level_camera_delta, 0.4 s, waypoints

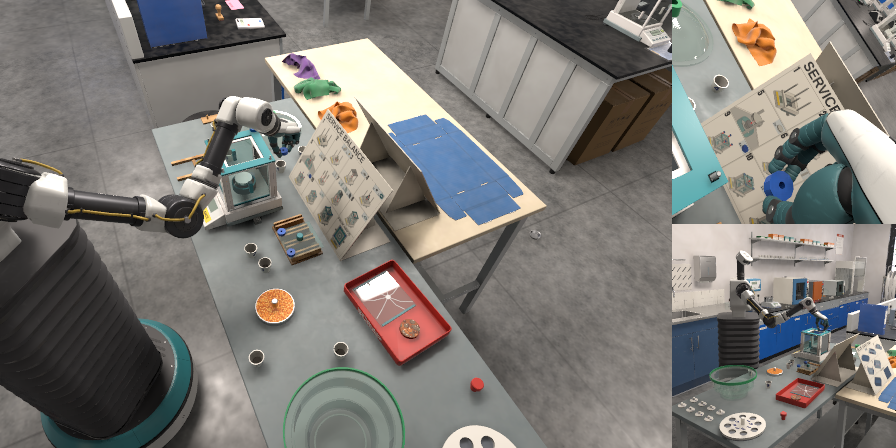R -105 839 985, 7 100 -1, 52 -3 85, 18, tips 15 29 124, 24 62 125, 6 62 125, -10 43 56, -22 42 51. Base. Camera 1123, 5 76 64, 100 -6 0

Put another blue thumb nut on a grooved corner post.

R458500521500480508485t501516495i498491497m500492497r500500500l500500500 B500500500
